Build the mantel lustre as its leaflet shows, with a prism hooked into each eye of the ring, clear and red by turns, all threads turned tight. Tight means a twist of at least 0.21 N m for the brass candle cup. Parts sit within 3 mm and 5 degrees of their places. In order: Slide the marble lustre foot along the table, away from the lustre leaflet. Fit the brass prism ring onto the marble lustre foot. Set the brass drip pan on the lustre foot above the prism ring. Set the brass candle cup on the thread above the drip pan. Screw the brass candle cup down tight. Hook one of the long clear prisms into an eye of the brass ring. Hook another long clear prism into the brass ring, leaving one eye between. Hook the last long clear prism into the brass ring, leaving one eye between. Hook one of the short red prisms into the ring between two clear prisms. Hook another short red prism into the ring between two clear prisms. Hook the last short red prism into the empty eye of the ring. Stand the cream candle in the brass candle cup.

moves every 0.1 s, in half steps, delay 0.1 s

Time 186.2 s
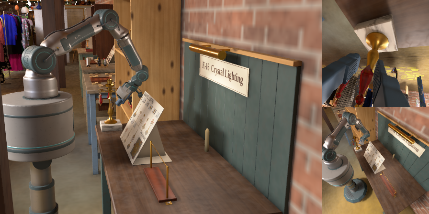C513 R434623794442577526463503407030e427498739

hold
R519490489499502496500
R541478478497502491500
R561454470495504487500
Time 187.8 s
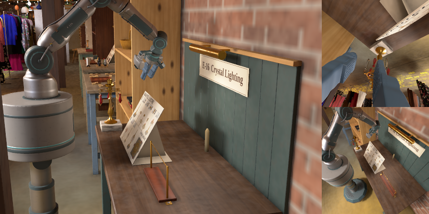C513 R475577760465584542425503434036e424471707

R520482372497532500500
R524488373497534500500
R530494373497534501500
R543504379498534499500
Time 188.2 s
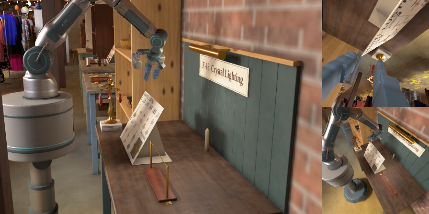C513 R480574734476584549411502454036e420464692

R553514385498536499500
R566528396497536501500
R578538404496534501500
R589548417496534501500
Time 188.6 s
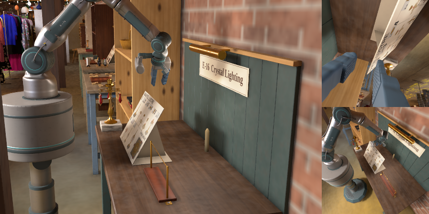C513 R492578711489584553403501477036e423465680

R594554430498536500500
R599560441498536500500
R604566452498534498500
R606570461498534498500
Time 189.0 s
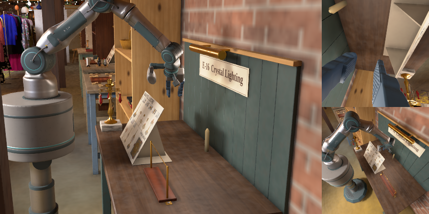C513 R513589696501585553400500502036e434477671

R605572467498534498500
R603576471498532498500
R599582473498532498500
R593590477498530498500
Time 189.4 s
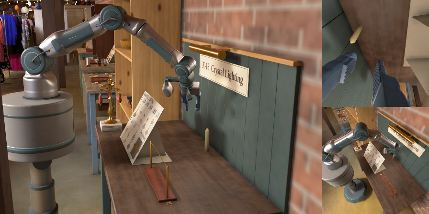C513 R535605689512585551403499524036e446495667

R584596482498528499500
R564608491499528496500
R539618500499526496500
R501610513498522496500
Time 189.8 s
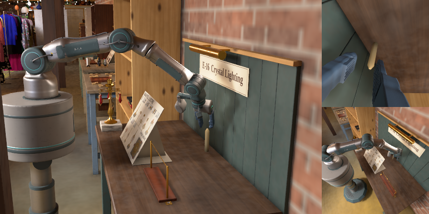C513 R551629684522586547410499544036e455524666

R472592521499518498500
R460564522499514498500
R466540517499510498500
R480518510
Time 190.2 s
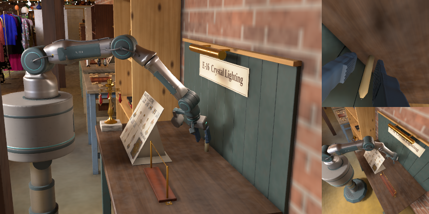C513 R546643688527586544415500553036e456526668

hold
hold
hold
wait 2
R498496504
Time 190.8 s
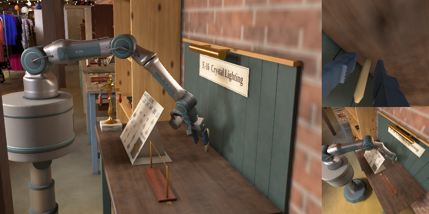C513 R545645688528586543416500554036e456526668

R496496505
R494496506
R495496503
hold
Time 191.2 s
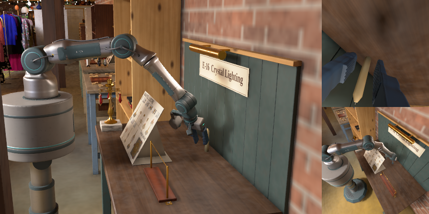C513 R545645689528586543416500554036e456526669

hold
R508506516
R519516533
R527524547
R531522549
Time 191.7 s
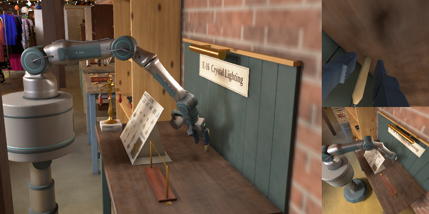C513 R547647692528586543416500554036e457529671

R531518549
R527514542
R522508531
R515504519
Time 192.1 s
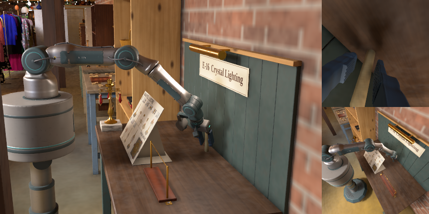C513 R554651702527586543416500554036e458540676

R506498510
R500496504
hold
R496498500500500500480
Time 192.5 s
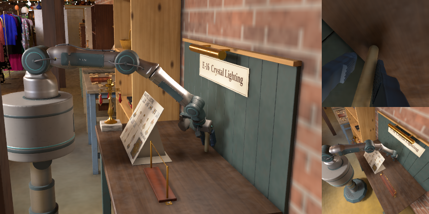C513 R556652704528586543416500554036e458544678

hold
hold
hold
hold
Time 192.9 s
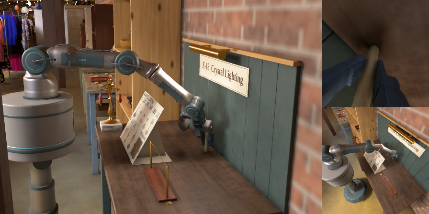C513 R556652704527586543416500554020e458545678

R496496500500500500496
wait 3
R497472502
R494444502
R486410504499498498500
R471392507500494500500
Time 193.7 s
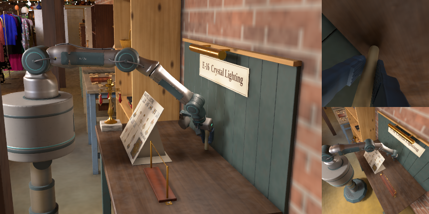C513 R557648704528586543416500554020e458540678

R454378510500492500500
R443376514501490502500
R432380522501486502500
R424388532499484503500
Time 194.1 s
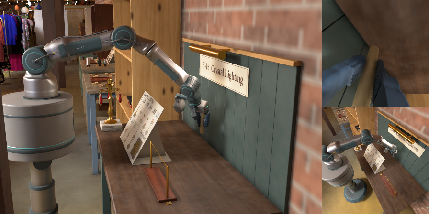C513 R549625706527585545414501550020e454513678

R417398543499484503500
R409406551501484502500
R405414557501482502500
R403420561501482502500
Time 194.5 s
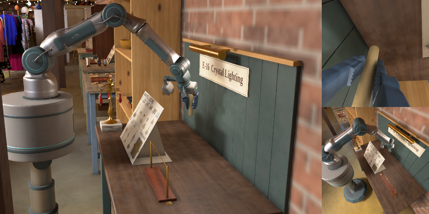C513 R533604714522586547409501542020e443490682

R401424565501482502500
R400428568501482502500
R397432570501480502500
R396436570499480503500
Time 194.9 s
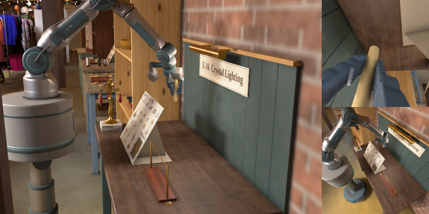C513 R513589726517585549405501531020e430473687

R398440572501480502500
R397442575500480502500
R396446577500480502500
R396448579500480502500
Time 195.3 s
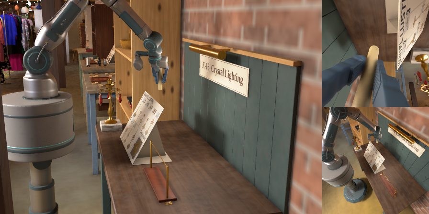C513 R493577741510586551402501518020e415461693

R395454582500480502500
R395458582500480502500
R396466584502482502500
R398474587502482502500
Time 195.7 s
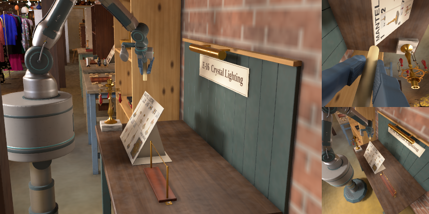C513 R472568757503586551400500505020e401453697

R398484590502482502500
R399490591500484500500
R400496592500484500500
R398500591502484500500
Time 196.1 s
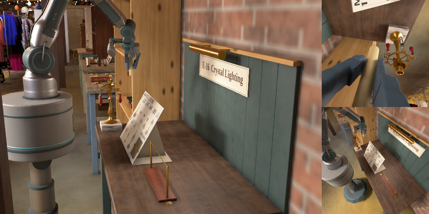C513 R452565775497586551400500494020e391450702

R397504589502486502500
R397506584502488502500
R403512573502488500500
R415518559502490500500
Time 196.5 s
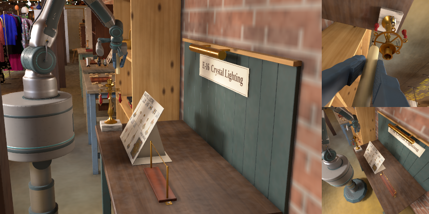C513 R431566793492586550401500484020e385449709

R444528537
R473532515
R491522502
hold
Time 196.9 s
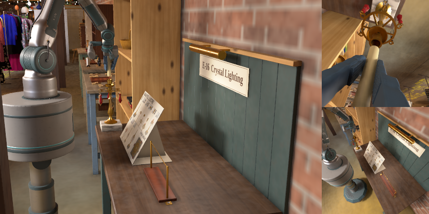C513 R419572802490586550402500480020e383451715

hold
hold
hold
R501498496
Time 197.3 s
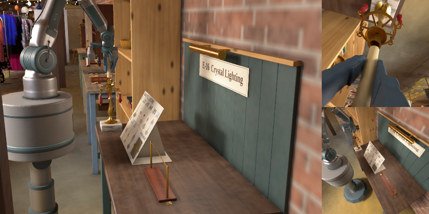C513 R418573802489586550402500480020e384451716

R503498495
R502498492
hold
hold
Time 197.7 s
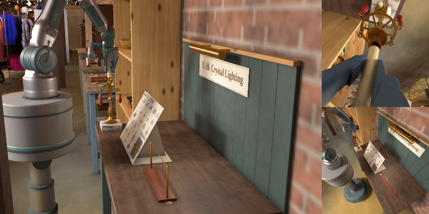C513 R419573802489586550402500480020e384451716

hold
R500498498
R500502498
R500506498
R500508498
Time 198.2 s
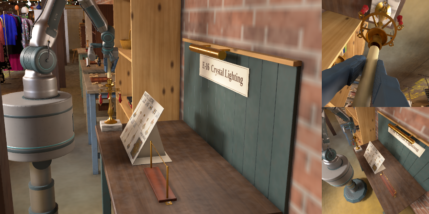C513 R419574802489586550402500480020e384451716

R500508498
R498508498
R499508496
R499506496
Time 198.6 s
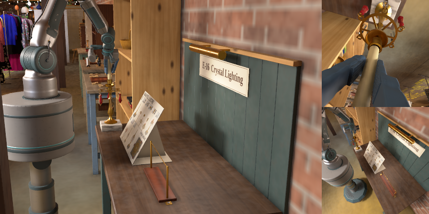C513 R419576802489586550402500480020e385452717

R499506496
R499508496
R498510498
R498508498
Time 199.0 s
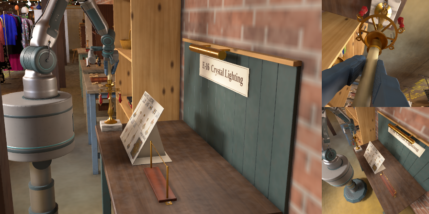C513 R419578802489586550402500480020e386453718

R499508496
R499506496
R499508496
R498508498
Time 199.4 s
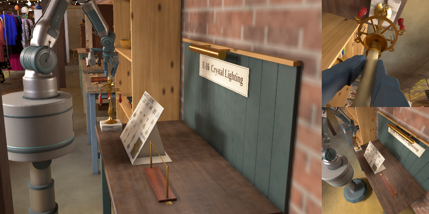C513 R419581802489586550402500480020e387454720

R498506498
R499502496
hold
hold
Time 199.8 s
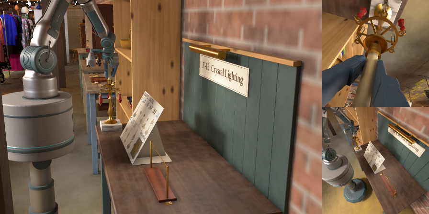C513 R419582802490586551402500480020e388454720

R499498496500500500516
R498496498
R496496497
R495496497
hold
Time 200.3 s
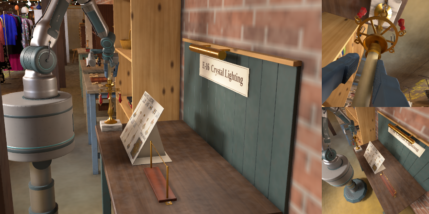C513 R419582802490586551402500480036e387454720

hold
hold
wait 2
R501488474
R504476450
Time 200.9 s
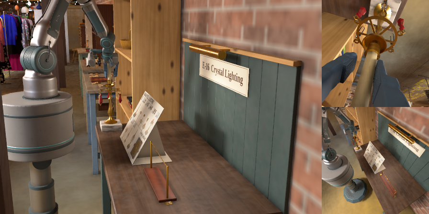C513 R419581802490586551402500480036e387454720

R510458424
R512444415
R513432417
R513428429
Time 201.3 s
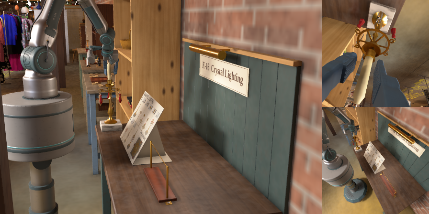C513 R421574789490585551402500480036e383449709

R509440447
R505456464
R502478482
hold
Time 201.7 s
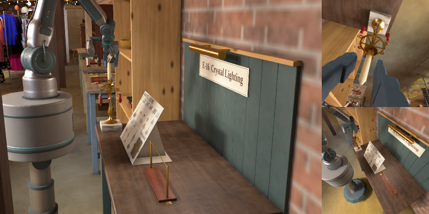C513 R423562778490585551402500480036e376444698

R498498498
hold
hold
hold
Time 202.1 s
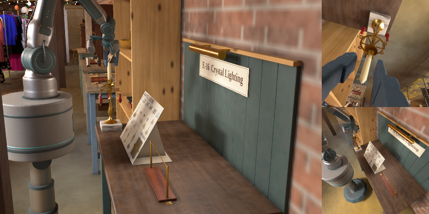C513 R423562777490586551402500480036e376444697

hold
hold
hold
hold
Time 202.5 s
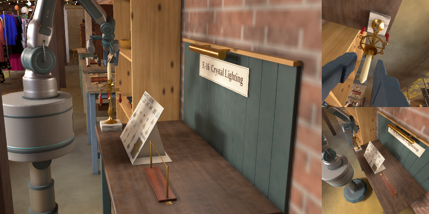C513 R423561777490586551402500480036e376444697

hold
hold
hold
hold
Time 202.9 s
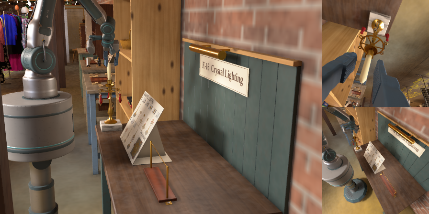C513 R423561777490586551402500480036e376444697

done
